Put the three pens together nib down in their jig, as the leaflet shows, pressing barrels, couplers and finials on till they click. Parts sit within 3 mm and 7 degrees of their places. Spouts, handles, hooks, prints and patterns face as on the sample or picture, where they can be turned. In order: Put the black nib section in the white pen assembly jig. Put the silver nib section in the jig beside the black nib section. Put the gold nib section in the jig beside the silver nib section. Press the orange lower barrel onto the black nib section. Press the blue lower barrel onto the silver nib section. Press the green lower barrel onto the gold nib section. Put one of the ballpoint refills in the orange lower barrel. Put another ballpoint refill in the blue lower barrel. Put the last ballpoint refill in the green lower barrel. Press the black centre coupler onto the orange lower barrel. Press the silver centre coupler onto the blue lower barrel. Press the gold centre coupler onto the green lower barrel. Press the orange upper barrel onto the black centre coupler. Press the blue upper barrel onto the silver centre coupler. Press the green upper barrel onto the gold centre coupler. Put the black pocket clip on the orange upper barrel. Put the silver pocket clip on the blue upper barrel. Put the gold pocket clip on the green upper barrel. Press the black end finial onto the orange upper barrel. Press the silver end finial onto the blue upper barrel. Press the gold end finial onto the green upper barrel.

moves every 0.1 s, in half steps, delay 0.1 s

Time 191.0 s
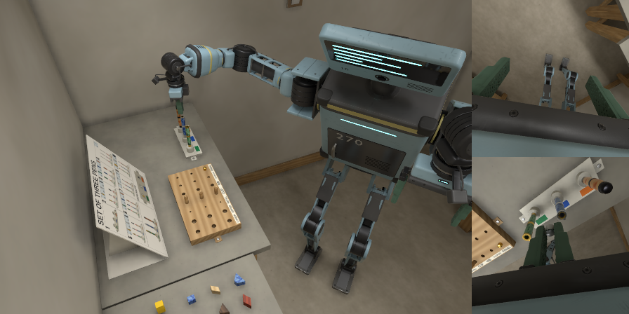C543 R441705538501600500501500600012e508663571 L599651359500600500415500553110e668631364

R496504513
hold
hold
R501500498
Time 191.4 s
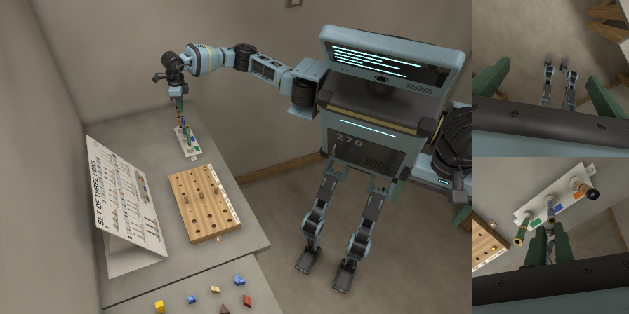C543 R440705541500600500501500600012e509663572 L599651359500600500415500553110e668631364

R500506500
R501514504
R500518506
R501520503
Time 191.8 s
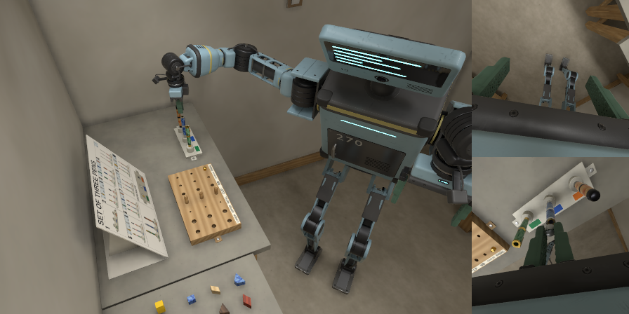C543 R441707541500600500501500600012e509663572 L599651359500600500415500553110e668631364

R500520500
R500518500
R501514498
R499512496
